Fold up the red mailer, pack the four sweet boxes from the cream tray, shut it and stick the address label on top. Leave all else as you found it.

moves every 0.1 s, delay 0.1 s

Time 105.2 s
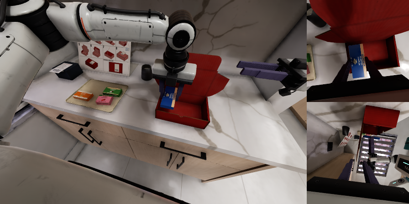C548 R577548335404501527473500404039e620557245 L523582328505598520596501472054e445513315 E516548

L558505490e557503491
L542518493
L523533497
L508541502
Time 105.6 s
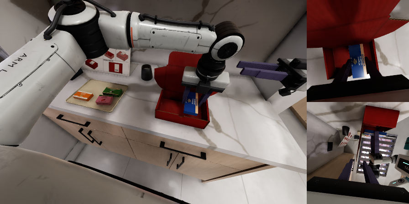C548 R577548335404500527473500404039e620557246 L541588325505598520596501472054e462515312 E516548

L501541503
L499531501
L499518500500500500515
L500508500e500502500
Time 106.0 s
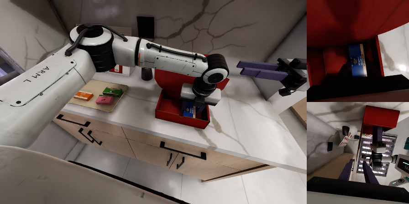C548 R577548335404500527473500404039e620557245 L542604325505598520596500472054e465525313 E516548

Le501497499
hold
hold
hold
